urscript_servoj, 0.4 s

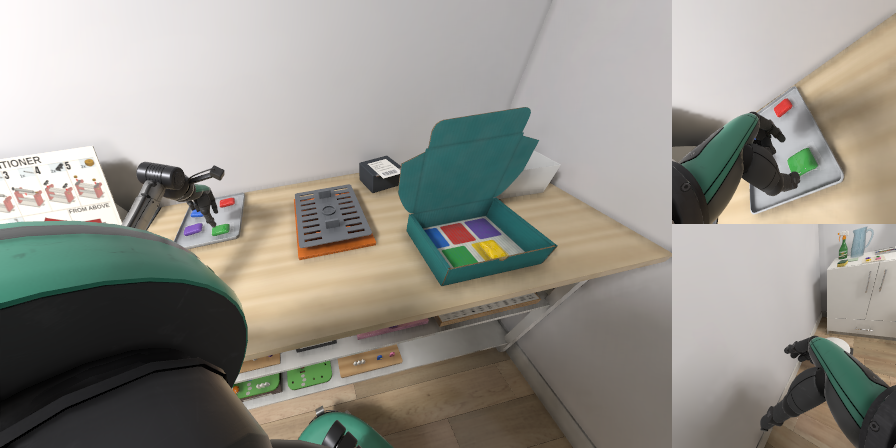R joints -10 10 1 143 131 104 -60, 354 -407 100, 65 -40 -64, -53 -85 -1, 96, tips 15 -12 123, 21 106 124, 4 106 125, -13 107 122, -28 104 102. L joints -23 44 58 102 38 -78 24, 295 693 65, -2 0 -100, -57 -82 1, 34, tips 14 -13 124, 15 -81 126, 7 -44 75, -10 -40 66, -22 -39 59. Torso joints 235. Base. Head 38 36. Camera 128 54 472, 55 49 -67, 61 -79 -8
servoj([-0.1687, 0.1799, 0.0239, 2.5020, 2.2882, 1.8127, -1.0387]) # right
rq_move(0) # right
set_thumb([0.015, -0.012, 0.123]) # right
set_index([0.021, 0.106, 0.124]) # right
set_middle([0.004, 0.106, 0.125]) # right
set_ring([-0.013, 0.107, 0.122]) # right
set_little([-0.028, 0.104, 0.102]) # right
servoj([-0.3941, 0.7715, 1.0132, 1.7736, 0.6548, -1.3663, 0.4217]) # left
rq_move(164) # left
set_thumb([0.014, -0.013, 0.124]) # left
set_index([0.015, -0.081, 0.126]) # left
set_middle([0.007, -0.044, 0.075]) # left
set_ring([-0.010, -0.040, 0.066]) # left
set_little([-0.022, -0.039, 0.059]) # left
set_torso([0.235])
set_base([0.000, 0.000, 0.0000])
set_head([0.6570, 0.6285])

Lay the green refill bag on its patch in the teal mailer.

servoj([-0.3920, 0.7342, 0.9703, 1.7486, 0.6266, -1.2997, 0.4178]) # left
set_thumb([0.015, -0.013, 0.124]) # left
set_ring([-0.010, -0.041, 0.066]) # left
set_little([-0.021, -0.039, 0.059]) # left
set_base([0.000, 0.000, -0.0006])
set_head([0.6549, 0.6295])
